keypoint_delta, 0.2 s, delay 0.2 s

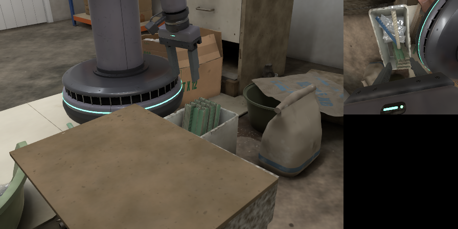R 27 334 880, 13 98 15, -77 0 64, 59. Camera 653, -2 47 88, 100 4 0

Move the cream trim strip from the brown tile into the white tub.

R499444500500500502500500502
